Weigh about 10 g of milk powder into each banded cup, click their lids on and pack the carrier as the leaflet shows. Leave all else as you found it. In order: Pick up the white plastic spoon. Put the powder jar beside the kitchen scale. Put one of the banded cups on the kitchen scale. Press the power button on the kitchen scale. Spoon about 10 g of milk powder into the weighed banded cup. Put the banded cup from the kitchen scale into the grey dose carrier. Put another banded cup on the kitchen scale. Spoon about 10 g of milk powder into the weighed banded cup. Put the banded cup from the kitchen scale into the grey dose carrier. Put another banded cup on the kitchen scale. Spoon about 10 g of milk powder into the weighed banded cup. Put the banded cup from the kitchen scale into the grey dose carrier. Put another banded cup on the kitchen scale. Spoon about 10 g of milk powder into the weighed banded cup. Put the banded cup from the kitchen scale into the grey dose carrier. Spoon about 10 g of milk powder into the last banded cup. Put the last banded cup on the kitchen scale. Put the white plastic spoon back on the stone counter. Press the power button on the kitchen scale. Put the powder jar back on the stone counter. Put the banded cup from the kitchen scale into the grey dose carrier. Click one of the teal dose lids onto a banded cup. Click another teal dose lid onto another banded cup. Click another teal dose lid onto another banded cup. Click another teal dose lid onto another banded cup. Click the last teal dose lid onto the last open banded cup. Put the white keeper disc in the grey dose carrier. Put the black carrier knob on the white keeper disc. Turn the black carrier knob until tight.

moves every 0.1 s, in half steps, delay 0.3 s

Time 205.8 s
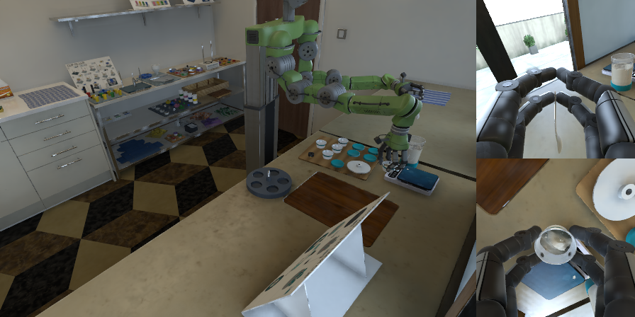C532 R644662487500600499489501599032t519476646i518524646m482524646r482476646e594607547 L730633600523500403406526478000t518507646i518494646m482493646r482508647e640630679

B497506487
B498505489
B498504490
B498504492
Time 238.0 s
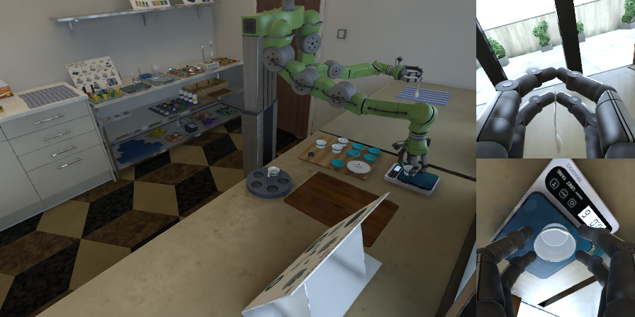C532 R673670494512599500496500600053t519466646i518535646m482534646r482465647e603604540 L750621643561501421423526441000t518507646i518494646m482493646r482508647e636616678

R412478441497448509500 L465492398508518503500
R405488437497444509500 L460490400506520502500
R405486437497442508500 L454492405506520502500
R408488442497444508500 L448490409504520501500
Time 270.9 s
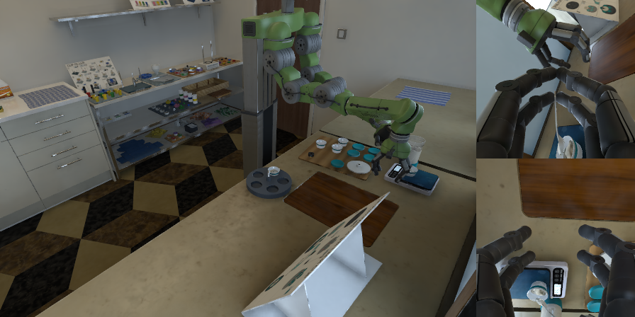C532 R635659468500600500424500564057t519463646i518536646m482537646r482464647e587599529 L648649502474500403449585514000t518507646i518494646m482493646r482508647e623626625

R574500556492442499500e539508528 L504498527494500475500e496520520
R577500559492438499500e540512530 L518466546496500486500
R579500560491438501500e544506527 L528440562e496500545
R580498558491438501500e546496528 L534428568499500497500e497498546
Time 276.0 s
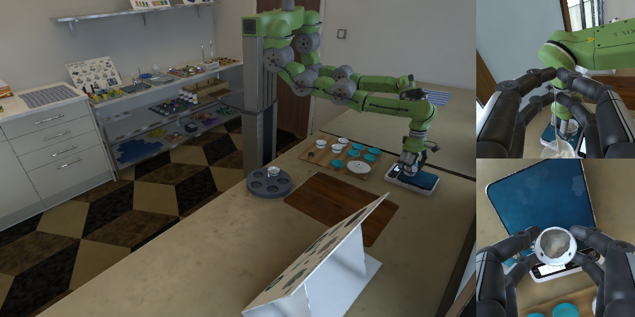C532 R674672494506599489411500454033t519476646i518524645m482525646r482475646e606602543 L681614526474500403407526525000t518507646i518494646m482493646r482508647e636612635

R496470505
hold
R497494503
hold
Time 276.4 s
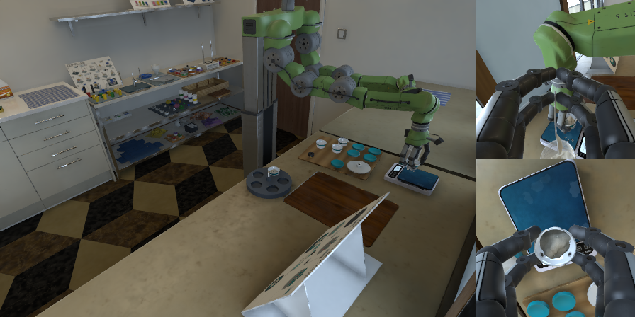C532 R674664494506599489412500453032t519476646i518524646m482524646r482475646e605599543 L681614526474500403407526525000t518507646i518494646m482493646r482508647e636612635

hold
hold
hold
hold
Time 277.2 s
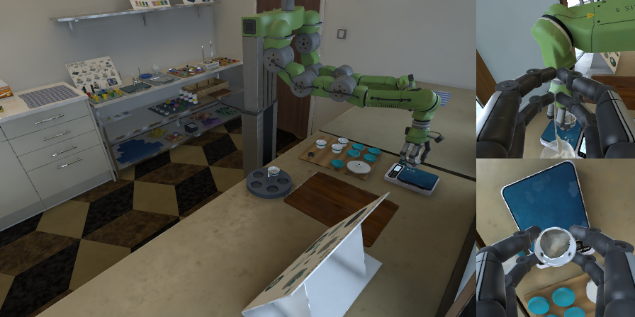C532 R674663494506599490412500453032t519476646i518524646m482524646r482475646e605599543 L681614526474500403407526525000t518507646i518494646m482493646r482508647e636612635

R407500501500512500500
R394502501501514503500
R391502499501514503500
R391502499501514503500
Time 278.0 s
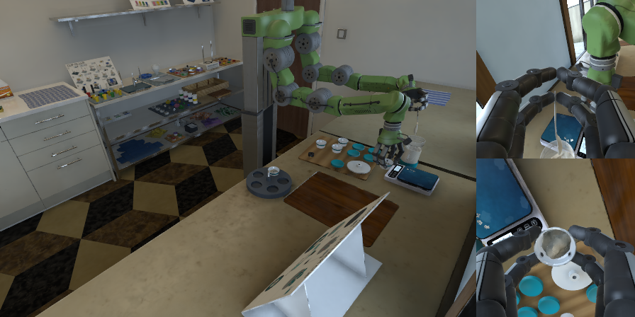C532 R637664494505599489405501469032t519476646i518524646m482524646r482475646e578616552 L681614526474500404407526525000t518507646i518494646m482493646r482508647e637612635

R391502499503514503500
R391504499501516503500
R392504500501516503500
R392502500501516503500
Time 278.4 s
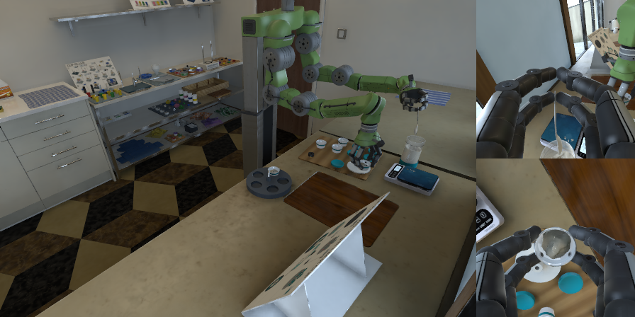C532 R617664493503599489402501478032t519476646i518524646m482524646r482475646e564620558 L681614526474500404407526525000t518507646i518494646m482493646r482508647e637612635

R391502497501516503500
R391504499501514503500
R391504499501514503500
R392502500501516503500
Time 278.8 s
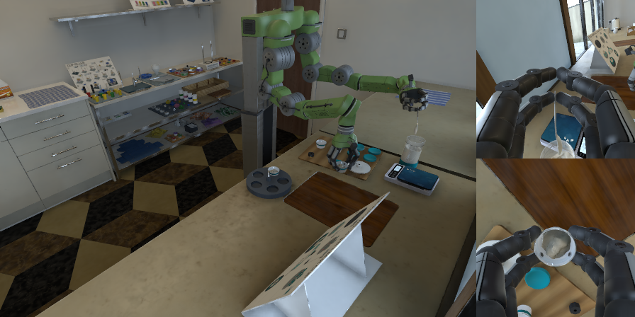C532 R594665493502599489401501490032t519476646i518523646m482524646r482475646e553622565 L681614526474500404407526525000t518507646i518494646m482493646r482508647e637612635

R392502500499516502500
R391502499499516502500
R390504501501514503500
R394502501501514503500i500493499
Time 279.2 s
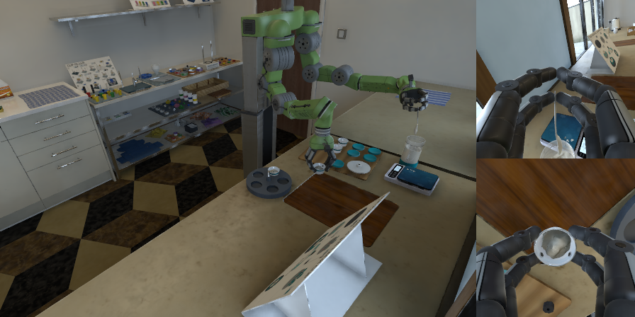C532 R571666493501599490400501501032t519476646i518523646m482524646r482475646e546623571 L681614526474500404407526525000t518507646i518494645m482493646r482508647e637612635

R401502499499514502500
R424502500499510502500
R449502502501506503500
R476500503501504503500
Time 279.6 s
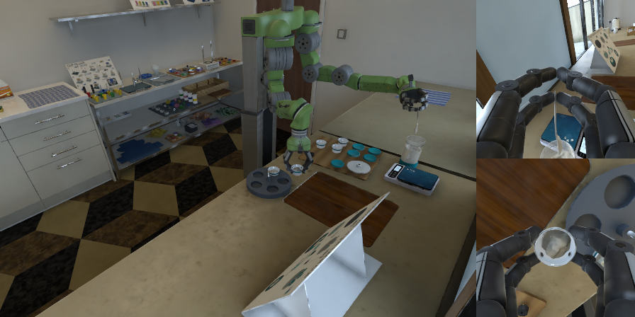C532 R548666493500599490401501512032t519476646i518524646m482524646r482475646e542623574 L681614526474500404407526525000t518507646i518494646m482493646r482508647e637612635

R493498502499502502500
R499498502
hold
hold
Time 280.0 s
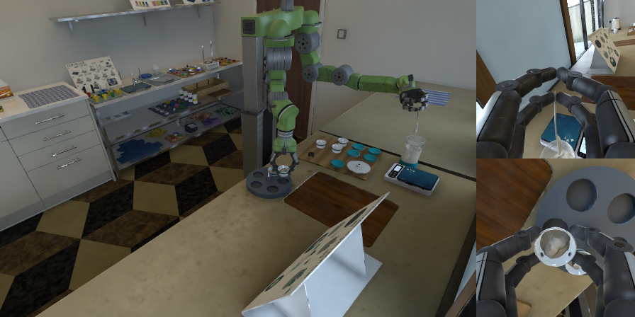C532 R539667493499600490401500516032t519476646i518523646m482524646r482475646e541623574 L681614525474500403407526525000t518507646i518494646m482493646r482508647e637612635

hold
hold
R501500503
hold
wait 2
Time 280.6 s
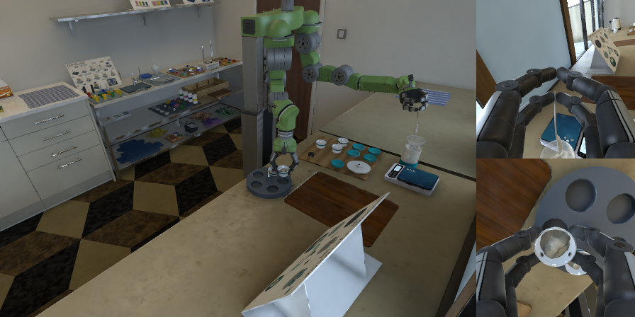C532 R539667493498599490401500516032t519476646i518523646m482524646r482475646e541623574 L681614525474500403407526525000t518507646i518494646m482493646r482508647e637612635

R499508502
R499520502
R499530502
R500534500
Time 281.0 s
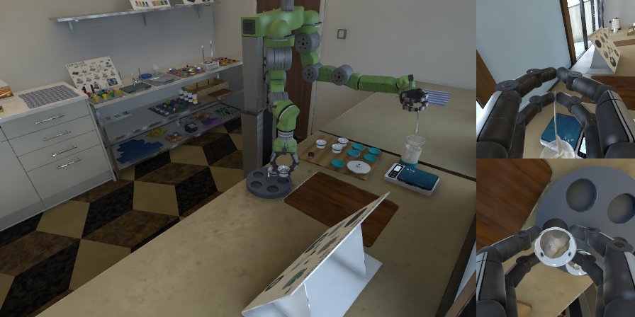C532 R539668493498600490401500516032t519476646i518523646m482524646r482475646e541623574 L681614525474500403407526525000t518507646i518494646m482493646r482508647e637612635

R500530500
R499526502
R499522504
R497516503t499503500i500495499m500494499r500508498
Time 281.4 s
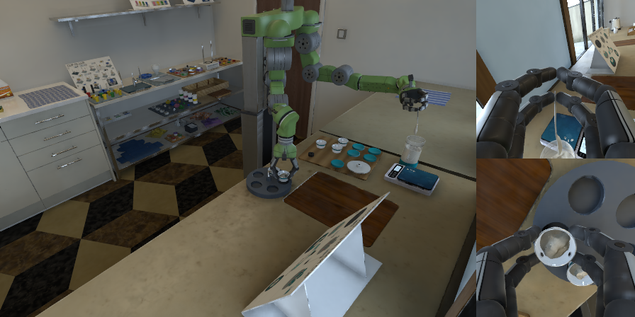C532 R539675492498600490401500516032t519476646i518523646m482524646r482475646e542627574 L681614525474500403407526525000t518507646i518494646m482493646r482508647e637612635

R499508502t500501500i500498500m500498500r500503500
Rt500499500i500501500m500501500r500499500
Rm500502500r500498500
Rt500498499i500502499m500502500r500497500
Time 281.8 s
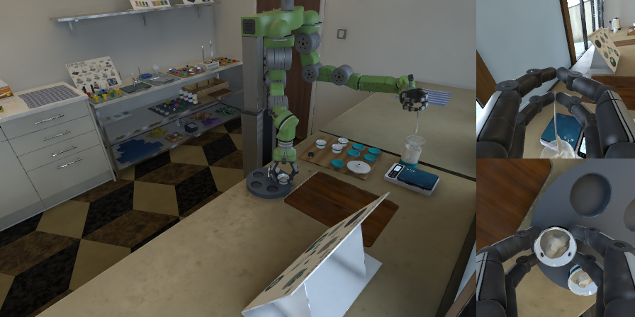C532 R539678492498599490401500516033t519476646i518524646m482524646r482475646e542628575 L681614526474500403407526525000t518507646i518494646m482493646r482508647e637612635

Rt500497500i500502500m500503501r500497501
Rt500494500i500507500m500507501r500493501
Rt500493501i500509501m500511502r500489502
Ri500507500m500513502r500488502
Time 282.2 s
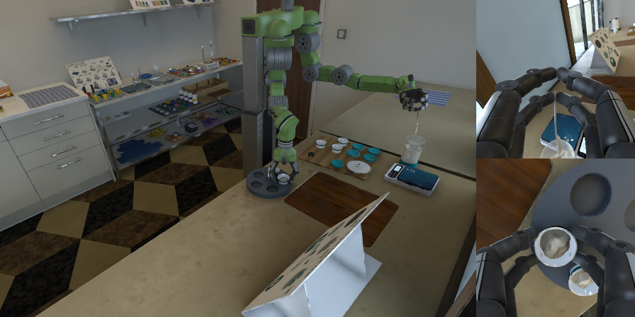C532 R539678492498599490401500516037t519473645i518526646m482525645r482474645e542628575 L681614526474500403407526525000t518507646i518494645m482493646r482508647e637612635

Rm500513502r500487502
Rm500511502r500489502
Rt499499500m500510501r500490501
Rr500495501
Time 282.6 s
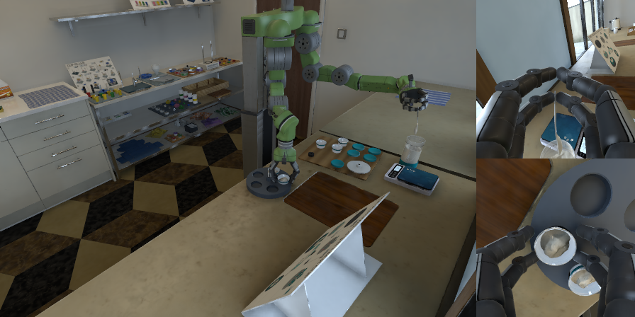C532 R539678492498599490401500516052t519467646i518534647m482532646r482468646e542628574 L681614526474500403407526525000t518507646i518494646m482493646r482508647e637612635

R497508503r500503499
Rr500506499
hold
Rm500508502r500503500
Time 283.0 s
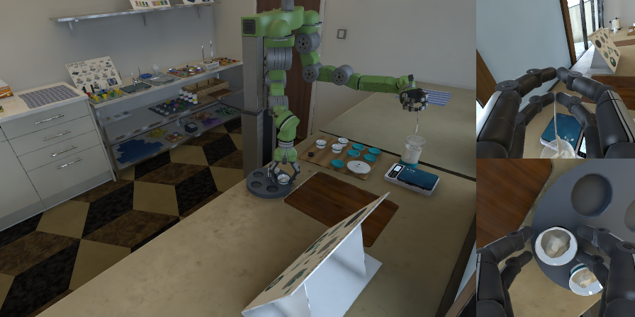C532 R540678492498599490401499516053t518466646i518534646m482535646r482460647e542628574 L681614526474500403407526525000t518507646i518494645m482493646r482508647e637612635

R497504503
R497490503
R501472504m500507502
R515446505500496500500m500499500
R536436512500490500500t500498500i500502500m500496499r500498500
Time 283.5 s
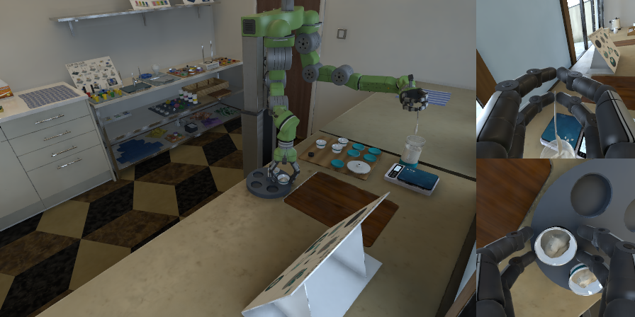C532 R539677492498600490401499516053t518466646i518534646m482540647r482465646e542628574 L681614526474500403407526525000t518507646i518494646m482493646r482508647e637612635

R568456518502482501500m500495499
R596480523504476501500
R607494527504474501500
R606498529502474501500m500499500
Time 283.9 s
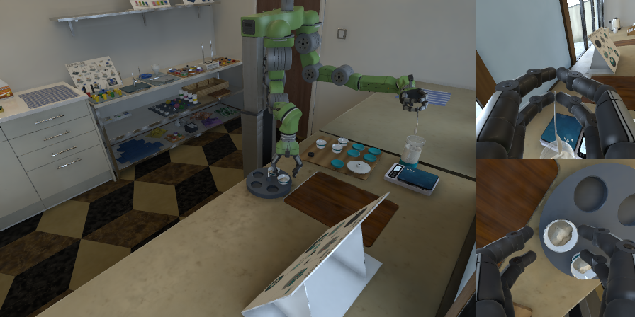C532 R545667493498599490401499511054t518465646i518535646m482539647r482465646e543623575 L680614525474500403407526525000t518507646i518494646m482493646r482508647e637612635

R605498533503474499500
R501502504501500498500
L499500502
hold
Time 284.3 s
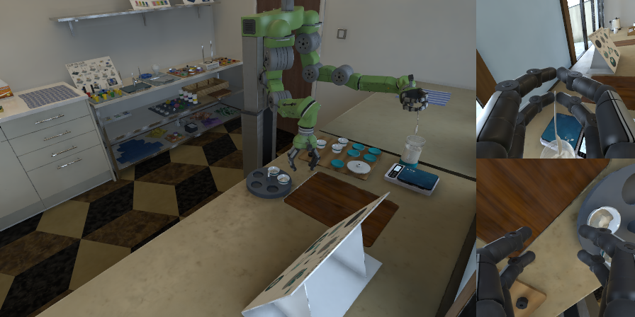C532 R560665496497600491400497499056t518464646i518536646m482537647r482464646e544622575 L681614526474500403407526525000t518507646i518494646m482493646r482508647e636612635

hold
L499498502
R499498502
hold
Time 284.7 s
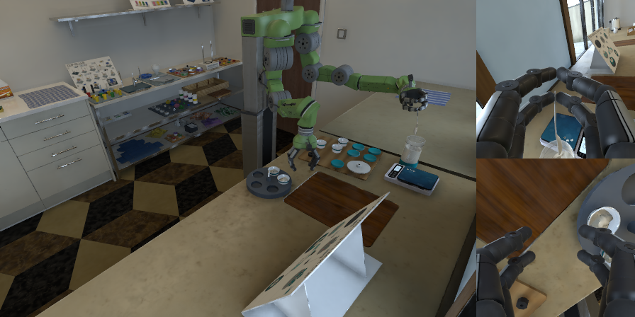C532 R560666497498600491400498499056t518464646i518536646m482537647r482464646e544623575 L681614526474500403407526525000t518507646i518494646m482493646r482508647e637612635

hold
hold
hold
R499498502
hold
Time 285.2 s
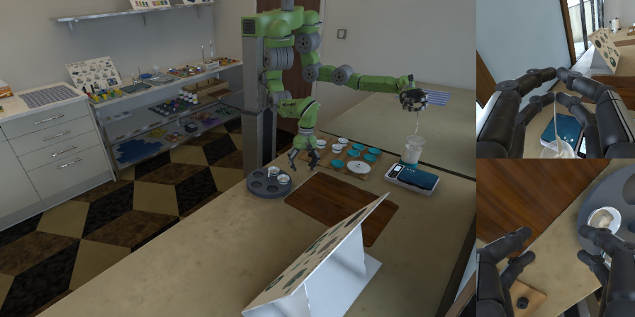C532 R560666497498600492400498499056t518464646i518536646m482537647r482464646e544623575 L681614525474500403407526525000t518507646i518494646m482493646r482508647e637612635

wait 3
R499498502
R504498493
R512498483
R517500474
R521502469
R518500470
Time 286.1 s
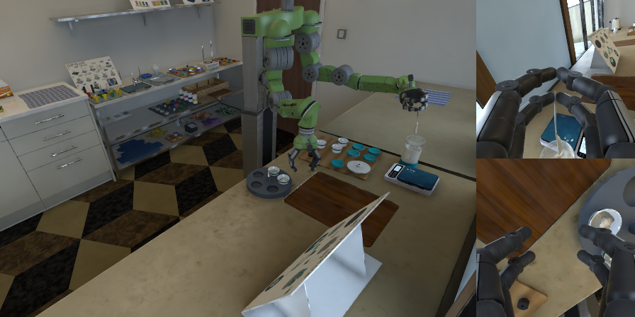C532 R561666495498600492400498499056t518464646i518536646m482537647r482464646e545623573 L681614526474500403407526525000t518507646i518494646m482493646r482508647e637612635

R513498479
R508498490
hold
hold
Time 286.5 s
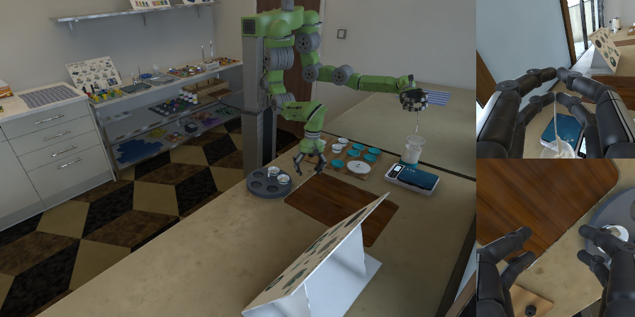C532 R565666488498600492400498499056t518464646i518536646m482537647r482464646e547622566 L681614525474500403407526525000t518507646i518494646m482493646r482508647e637612635

hold
hold
R511498512500496500500
R526496523500492500500
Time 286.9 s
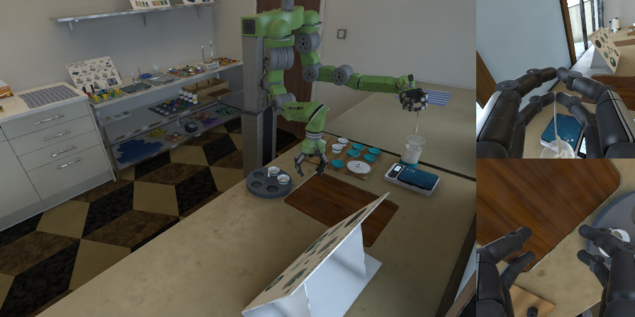C532 R565666488498600491400498499056t518464646i518536646m482537647r482464646e547622566 L680614525474500403407526525000t518507646i518494646m482493646r482508647e637612635

R548494539502486501500
R566492554502480501500
R578492564502476501500
R581492567504476501500
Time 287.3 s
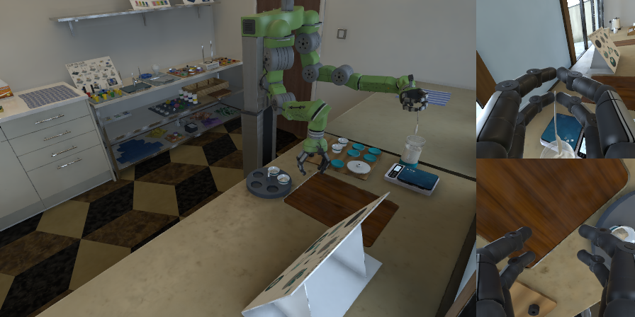C532 R573666493498600492400497491056t518464646i518536646m482537647r482464646e548622568 L680614525474500403407526525000t518507646i518494646m482493646r482508647e637612635

R582492565504476499500
R582492563504476499500
R580492565504476499500
R578494568504476499500
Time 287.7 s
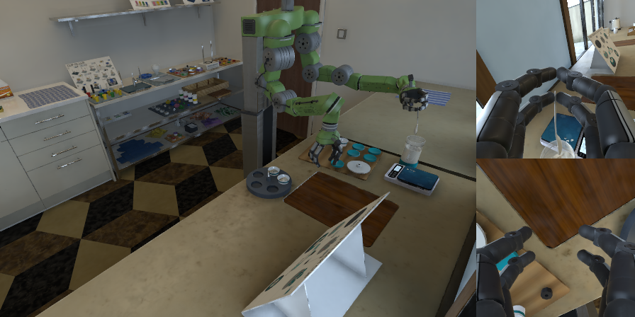C532 R589664506498600493403497475056t518464646i518536646m482537647r482464646e550621573 L681614526474500403407526525000t518507646i518494646m482493646r482508647e637612635

R572494575504476499500
R566496579503474499500
R559498587503474499500
R550500590504476499500
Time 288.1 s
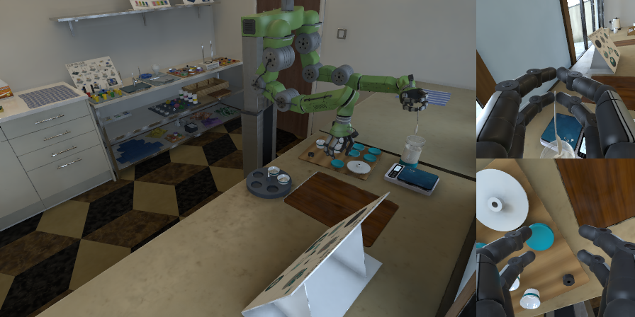C532 R606663520498600495409496458056t518464646i518536646m482537647r482464646e553621575 L681614525474500403407526525000t518507646i518494646m482493646r482508647e637612635

R542502594504476499500
R539504597504476499500
R535504598504476499500
R530506599504476499500
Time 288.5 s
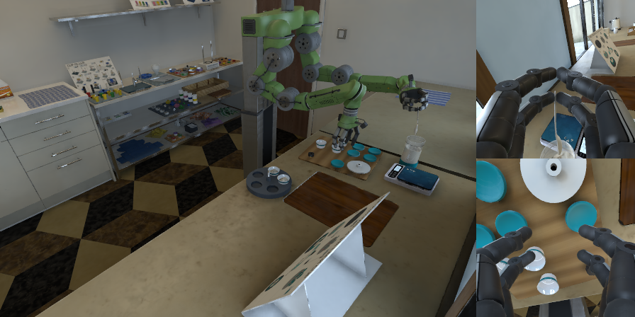C532 R618663539499600497419497441056t518464646i518536646m482537647r482464646e554621579 L681614526474500403407526525000t518507646i518494646m482493646r482508647e637612635

R527508597505476497500
R523506590503478497500
R515504568503482499500
R510502546503490499500
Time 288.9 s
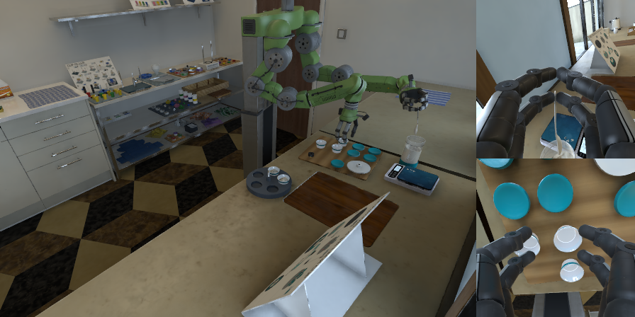C532 R626665560500600498431499428056t518464646i518536646m482537647r482464646e554622582 L681614526474500403407526525000t518507646i518494646m482493646r482508647e637612635

R504500520503496499500
R500500506
hold
Re514528496
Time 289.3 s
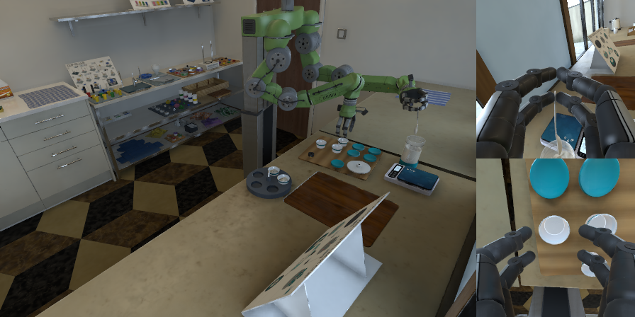C532 R628666571500600499438499422056t518464646i518536646m482537647r482464646e555623583 L681614526474500403407526525000t518507646i518494646m482493646r482508647e637612635

Re514528496
Re514528496
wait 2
R498512499
R498528499
R496542499499500502500
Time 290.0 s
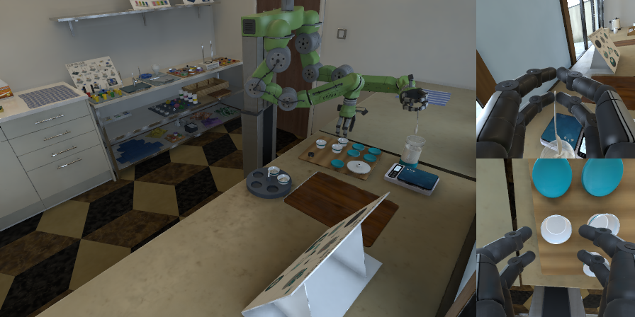C532 R628666571500600500438500422056t518464646i518536646m482537647r482464646e555623583 L681614526474500403407526525000t518507646i518494646m482493646r482508647e637612635

R496548499
R498544499
R499532502
R497516501
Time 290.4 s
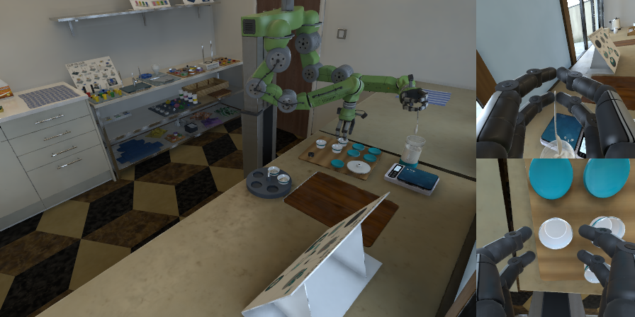C532 R628674571499600500438499422056t518464646i518536646m482537647r482464646e554628583 L681614526474500403407526525000t518507646i518494646m482493646r482508647e637612635

hold
hold
Rt500503500i500497500m500497500r500503500
Rt500508500i500492500m500491500r500508500
